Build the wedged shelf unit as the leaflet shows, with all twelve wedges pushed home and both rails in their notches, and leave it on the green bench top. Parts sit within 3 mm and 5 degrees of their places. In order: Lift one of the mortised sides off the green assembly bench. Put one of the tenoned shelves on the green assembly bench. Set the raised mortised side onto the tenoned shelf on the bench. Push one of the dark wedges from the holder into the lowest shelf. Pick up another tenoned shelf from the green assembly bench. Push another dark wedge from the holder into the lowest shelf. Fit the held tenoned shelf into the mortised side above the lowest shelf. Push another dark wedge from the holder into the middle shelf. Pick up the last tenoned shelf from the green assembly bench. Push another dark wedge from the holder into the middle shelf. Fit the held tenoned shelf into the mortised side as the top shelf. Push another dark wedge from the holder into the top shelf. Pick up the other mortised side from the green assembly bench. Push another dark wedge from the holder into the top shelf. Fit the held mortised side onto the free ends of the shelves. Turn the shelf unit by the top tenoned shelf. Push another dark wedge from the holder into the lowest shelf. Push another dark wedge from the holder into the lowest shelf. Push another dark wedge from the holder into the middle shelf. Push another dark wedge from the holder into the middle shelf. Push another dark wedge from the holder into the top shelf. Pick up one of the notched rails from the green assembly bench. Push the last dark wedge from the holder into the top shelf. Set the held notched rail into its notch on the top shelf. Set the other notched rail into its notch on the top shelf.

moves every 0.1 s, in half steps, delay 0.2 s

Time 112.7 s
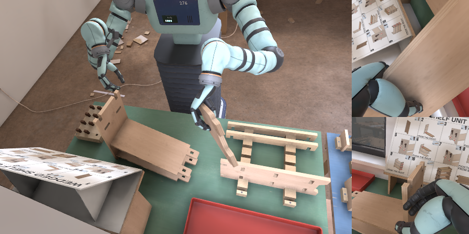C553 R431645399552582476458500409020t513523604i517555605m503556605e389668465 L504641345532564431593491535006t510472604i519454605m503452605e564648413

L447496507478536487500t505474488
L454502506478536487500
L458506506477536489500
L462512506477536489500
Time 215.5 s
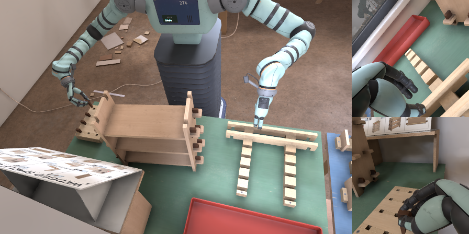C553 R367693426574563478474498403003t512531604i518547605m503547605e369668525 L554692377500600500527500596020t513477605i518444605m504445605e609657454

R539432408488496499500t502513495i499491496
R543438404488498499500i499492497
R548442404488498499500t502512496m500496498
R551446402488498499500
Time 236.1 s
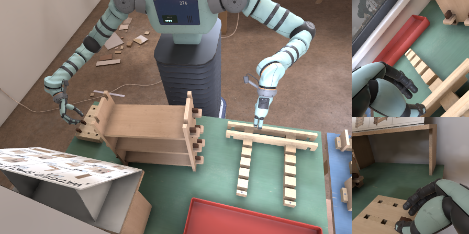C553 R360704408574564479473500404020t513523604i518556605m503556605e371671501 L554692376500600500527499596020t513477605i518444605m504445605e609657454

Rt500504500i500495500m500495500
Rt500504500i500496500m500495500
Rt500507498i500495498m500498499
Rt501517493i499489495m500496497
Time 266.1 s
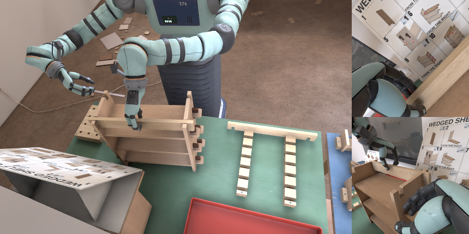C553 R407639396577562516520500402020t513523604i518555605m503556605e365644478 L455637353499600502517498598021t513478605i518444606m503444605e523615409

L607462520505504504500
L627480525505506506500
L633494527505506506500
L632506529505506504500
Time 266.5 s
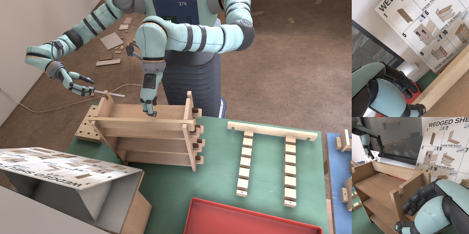C553 R407639396577562515520500402020t513523604i518555605m503556605e365644478 L475628358495600504521497598020t513477604i518445606m503445605e545615406

L629518529506506504500
L625530529506506504500
L622542528506506504500
L618556530504504503500
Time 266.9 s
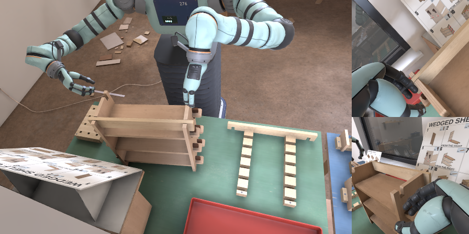C553 R407639396577562515520500402020t513523604i518555605m503556605e365644478 L502632364491599506525496597020t513477604i518445606m503445605e574621411

L611566529504504503500e598546565
L602576529503504501500e585548569
L594586531502504499500
L584594533501504497500
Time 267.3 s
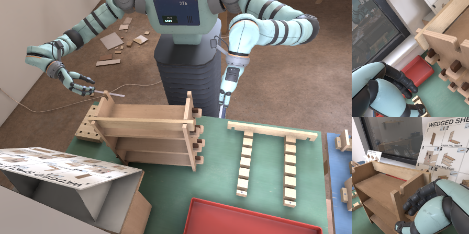C553 R407639396577562515520500402020t513523604i518555605m503556605e365644478 L526647370489599508529496596020t513477604i518445606m503445605e596630426

L577598533498502496500
L572600535497500495500e547536575
L566602538496500493500
L561600541495498491500
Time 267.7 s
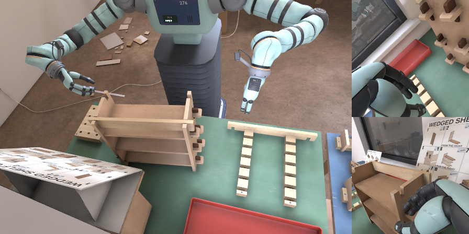C553 R407639396577562515520500402020t513523604i518555605m503556605e365644478 L543668377491599506530497595020t513477604i518445606m503445605e610638444

L558592543493498490500
L546572537493498490500
L530546528496498493500
L518524518498498496500
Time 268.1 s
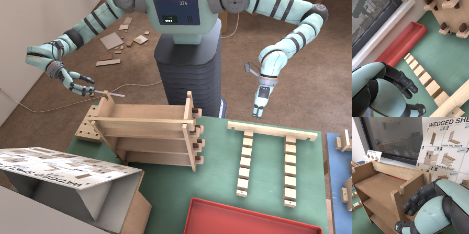C553 R407639396577562515520500402020t513523604i518555605m503556605e365644478 L556688385497600501529500596020t513477604i518445606m503445605e616643460

L509510509499498498500
hold
hold
hold
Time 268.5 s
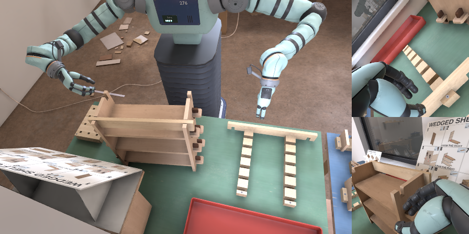C553 R407639396577562516520500402020t513523604i518555605m503556605e365644478 L558692387499600500528500596020t513477604i518445606m503445605e617644463

hold
hold
L498498501
L496498502
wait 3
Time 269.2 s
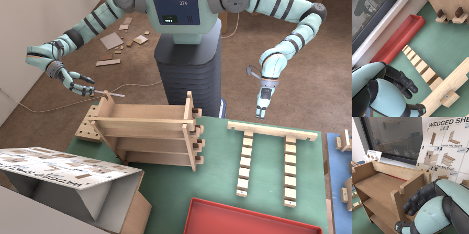C553 R407639396577562516520500402020t513523604i518555605m503556605e365644478 L558692387499600501528500596020t513477604i518445606m503445605e617644462

L517508489499500498500
L534522474e496516500
L544534464e494524501
L548540462e489528496
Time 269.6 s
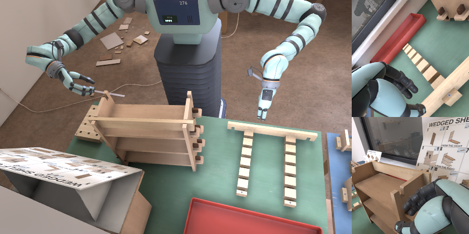C553 R407639396577562515520500402020t513523604i518555605m503556605e365644478 L561695384500600500528500596020t513477604i518445606m503445605e617646463

L536542473
L519544488499498498500
L507542496
L501540502499500498500t500497500i500504500m500502500
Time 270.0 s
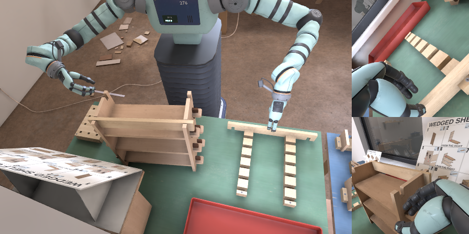C553 R407639396577562515520500402020t513523604i518555605m503556605e365644478 L569705378500600501527499596020t513477604i518445606m503445605e615652462

L499532503t500495500i500506500m500504500
L499522503i500506500m500504500
Lt500495500i500506500m500504500
L501500502t500497500i500506500m500504500
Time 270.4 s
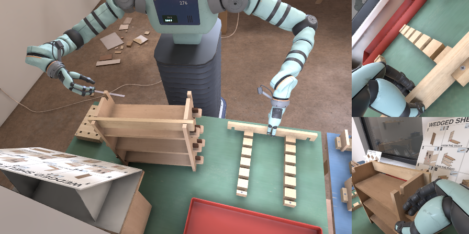C553 R407639396577562515520500402020t513523604i518555605m503556605e365644478 L569713378501600500527499596012t513473605i518450606m503448605e613657463

Lt500500499i500501499m500504500
Lt500501499m500505500
Lt500493498i500507498m500500499
Lt501485496i499511497m500502498
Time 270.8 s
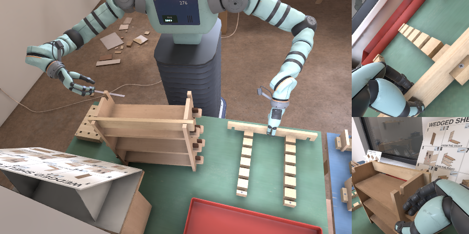C553 R407639396577562515520500402020t513523604i518555605m503556605e365644478 L569713378501600500527499596010t513474604i518451606m503451606e613657463

Lt502479493i499515495m500504497
Lt502479493i498515494m500505498
L499494503
L499476503
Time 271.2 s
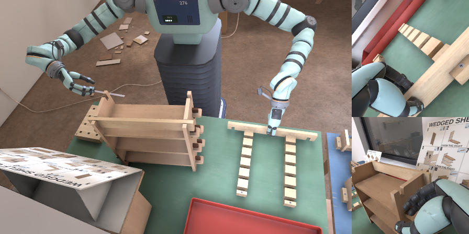C553 R407639396577562515520500402020t513523604i518555605m503556605e365644478 L569713378501600500527499596007t513471604i518452606m503451605e613657463

L501456502
L501440502
L499434503
L499442503
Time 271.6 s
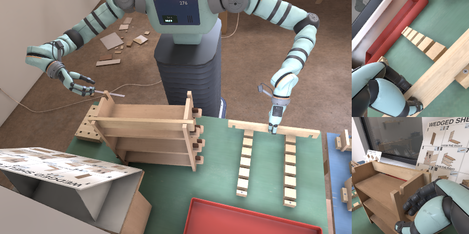C553 R407639396577562516520500402020t513523604i518555605m503556605e365644478 L569705378501600500527500596007t511471605i515452606m503451605e615652462

L499456503
L500472500
L500486500
hold
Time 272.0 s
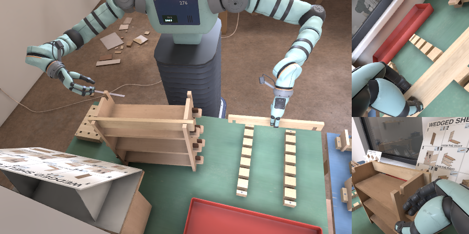C553 R407639396577562516520500402020t513523604i518555605m503556605e365644478 L569696378501600500527499596007t512471605i515452606m503451605e616645461

hold
L489474505501500502500
L474450506502500504500
L459426507503500505500i502517493
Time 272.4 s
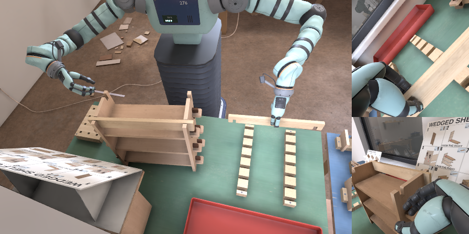C553 R407639396577562516520500402020t513523604i518555605m503556605e365644478 L568694378500600501527499596007t512471605i515452606m503451605e617643461

L447410511505500506500e495460469
L439404513505500506500i499516494
L433402514505500504500i495511495m501507496
L429404514503500505500
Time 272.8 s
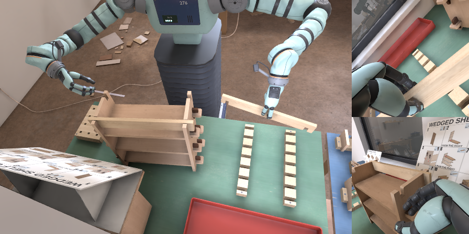C553 R407639396577562516520500402020t513523604i518555605m503556605e365644478 L557676380496600504527498596007t511472605i521455606m503450606e616635455

L425408516503498505500
L422412515t505480492i499514494
L418416515502500504500
L412420513502498504500
